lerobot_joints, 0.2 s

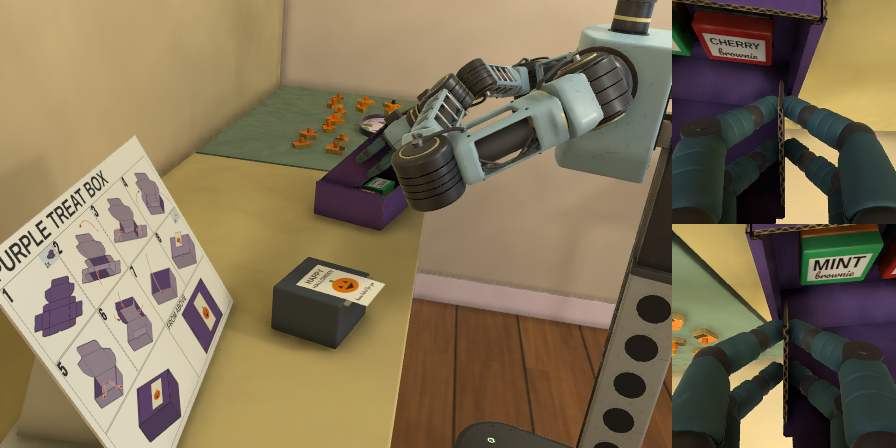R joints 59 43 -75 130 -153 91 173, 477 -103 985, 67 1 -74, 4 100 6, 0, tips 19 -5 131, 19 8 131, -19 8 130, -19 -6 130. L joints 53 41 -71 131 -157 95 173, 471 105 983, 67 1 -74, -9 99 -7, 0, tips 19 4 130, 19 -9 130, -19 -8 129, -19 6 130. Torso joints 732. Base. Camera -6 1307 1406, 37 -84 -40, -89 -44 8
{"right_j1.pos": 59.1, "right_j2.pos": 42.9, "right_j3.pos": -75.2, "right_j4.pos": 130.1, "right_j5.pos": -153.2, "right_j6.pos": 90.7, "right_j7.pos": 172.6, "right_grip.pos": 0, "right_thumb_x.pos": 18.6, "right_thumb_y.pos": -5.1, "right_thumb_z.pos": 130.5, "right_index_x.pos": 18.6, "right_index_y.pos": 7.9, "right_index_z.pos": 130.8, "right_middle_x.pos": -18.6, "right_middle_y.pos": 7.6, "right_middle_z.pos": 129.9, "right_ring_x.pos": -18.6, "right_ring_y.pos": -6.1, "right_ring_z.pos": 130.1, "left_j1.pos": 53.4, "left_j2.pos": 40.9, "left_j3.pos": -70.9, "left_j4.pos": 130.7, "left_j5.pos": -157.0, "left_j6.pos": 94.9, "left_j7.pos": 172.7, "left_grip.pos": 0, "left_thumb_x.pos": 18.7, "left_thumb_y.pos": 4.3, "left_thumb_z.pos": 129.9, "left_index_x.pos": 18.6, "left_index_y.pos": -9.1, "left_index_z.pos": 129.9, "left_middle_x.pos": -18.6, "left_middle_y.pos": -7.8, "left_middle_z.pos": 129.2, "left_ring_x.pos": -18.6, "left_ring_y.pos": 5.8, "left_ring_z.pos": 129.8, "t1.pos": 731.6, "forward.pos": 0.0, "left.pos": 0.0, "turn_left.pos": 0.0}

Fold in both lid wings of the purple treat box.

{"right_j1.pos": 58.0, "right_j2.pos": 42.9, "right_j3.pos": -75.1, "right_j4.pos": 130.4, "right_j5.pos": -155.0, "right_j6.pos": 90.4, "right_j7.pos": 172.5, "right_grip.pos": 0, "right_thumb_x.pos": 18.5, "right_thumb_y.pos": 9.1, "right_thumb_z.pos": 123.0, "right_index_x.pos": 18.6, "right_index_y.pos": -15.1, "right_index_z.pos": 117.8, "right_middle_x.pos": -18.6, "right_middle_y.pos": -8.6, "right_middle_z.pos": 121.7, "right_ring_x.pos": -18.6, "right_ring_y.pos": 13.1, "right_ring_z.pos": 119.2, "left_j1.pos": 52.7, "left_j2.pos": 40.8, "left_j3.pos": -70.8, "left_j4.pos": 131.0, "left_j5.pos": -158.3, "left_j6.pos": 95.0, "left_j7.pos": 172.4, "left_grip.pos": 0, "left_thumb_x.pos": 18.6, "left_thumb_y.pos": -7.7, "left_thumb_z.pos": 123.5, "left_index_x.pos": 18.6, "left_index_y.pos": 9.8, "left_index_z.pos": 120.2, "left_middle_x.pos": -18.6, "left_middle_y.pos": 8.6, "left_middle_z.pos": 120.6, "left_ring_x.pos": -18.6, "left_ring_y.pos": -12.9, "left_ring_z.pos": 119.0, "t1.pos": 731.3, "forward.pos": 0.2, "left.pos": 0.2, "turn_left.pos": 0.0}
